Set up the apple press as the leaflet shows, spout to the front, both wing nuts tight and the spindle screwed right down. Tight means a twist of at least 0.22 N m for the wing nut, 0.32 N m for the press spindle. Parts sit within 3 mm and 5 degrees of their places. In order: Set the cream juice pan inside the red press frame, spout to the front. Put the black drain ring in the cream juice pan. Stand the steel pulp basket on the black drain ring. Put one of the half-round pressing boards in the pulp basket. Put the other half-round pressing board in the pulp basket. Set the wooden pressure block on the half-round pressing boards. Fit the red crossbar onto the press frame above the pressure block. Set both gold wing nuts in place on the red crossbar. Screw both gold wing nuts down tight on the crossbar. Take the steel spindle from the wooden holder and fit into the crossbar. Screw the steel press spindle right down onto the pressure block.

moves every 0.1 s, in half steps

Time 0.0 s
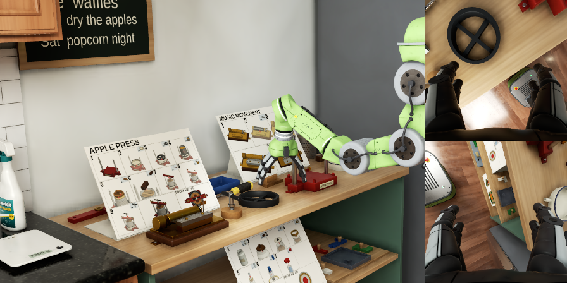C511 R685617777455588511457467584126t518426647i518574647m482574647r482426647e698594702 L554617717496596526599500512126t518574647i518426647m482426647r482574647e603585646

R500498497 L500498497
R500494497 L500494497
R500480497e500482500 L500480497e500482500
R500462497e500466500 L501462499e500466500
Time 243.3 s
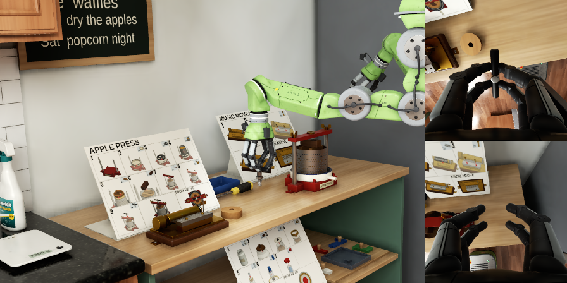C511 R646560830459577549577500564035t518474646i518525647m482526647r482475647e702562749 L535604704498600500586502551007t518509646i518486646m482488646r482511645e606550673

L583448560500516497500
L575450574500516497500
L568454583500518497500
L563454590500518497500
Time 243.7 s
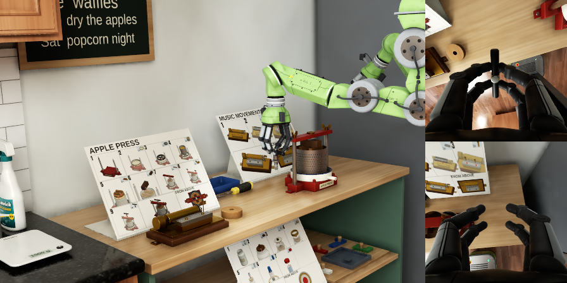C511 R646560830459577549577500564035t518474646i518525647m482526647r482475647e702562749 L552593720498600500592502539007t518509646i518486646m482488646r482511645e615545676

L559454592500520497500
L559456592500520497500
L557458590501520498500
L556458592501520498500
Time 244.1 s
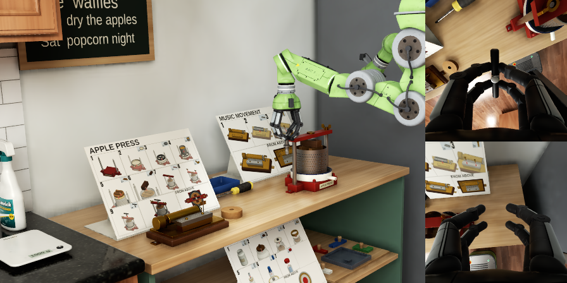C511 R646560830459577549577500564035t518474646i518525647m482526647r482475647e702562749 L563584739499600499597501525007t518509646i518486646m482488646r482511645e616539685

L556456592501522498500
L556456592501520498500
L557456590502520501500
L557456590502518501500
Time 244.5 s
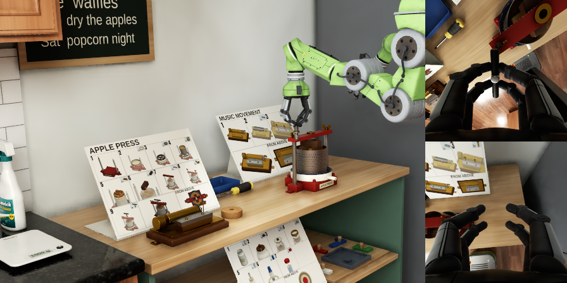C511 R646560830459577549577500564035t518474646i518525647m482526647r482475647e702562748 L574576759499600499599501511007t518509646i518486646m482488646r482511645e617531696

L557456590503518500500
L556460589501514498500
L554466585503512500500
L548476576502510501500
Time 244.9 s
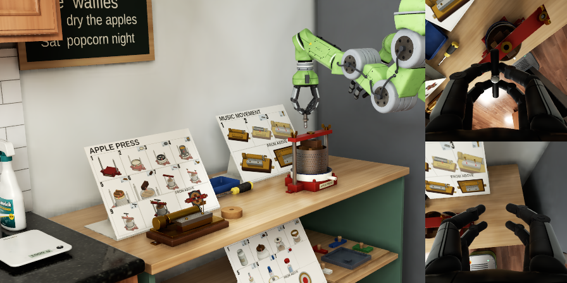C511 R646560830459577549577500564035t518474646i518525647m482526647r482475647e702562748 L585569778500600499600500501007t518509646i518486646m482488646r482511645e619524709

L539488562502508501500
L529502544
L516516525503502500500
L507520510t500469479i500546465r500457468
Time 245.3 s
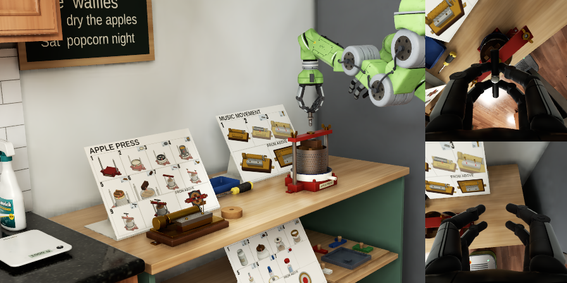C511 R646560830459577549576500564035t518474646i518525647m482526647r482475647e702562748 L590570786499600499600501498007t518509646i518486646m482488646r482511645e620521716

hold
hold
hold
hold
hold
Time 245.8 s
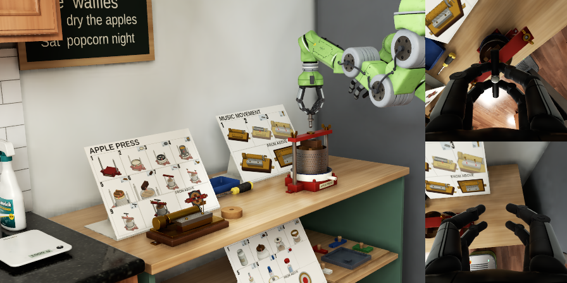C511 R646560830459577549576500564035t518474646i518525647m482526647r482475647e702562748 L590571787500600500600500498007t519509646i518486646m482488646r482511645e620523717

hold
L498498493
hold
hold
hold
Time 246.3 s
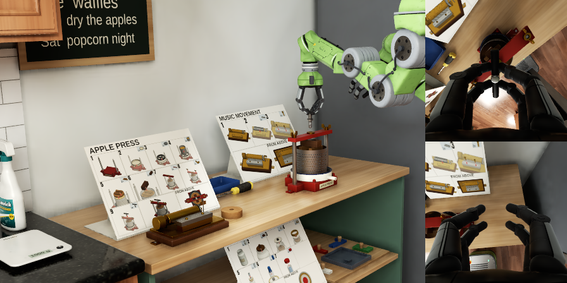C511 R646560830459577549576500564035t518474646i518525647m482526647r482475647e702562748 L590571786500600500600500498007t519509646i518486646m482488646r482511645e620523716

L503500490502500501500
Re499498502 L505502486503500502500e506520489
L505504486e503524492
L503508492
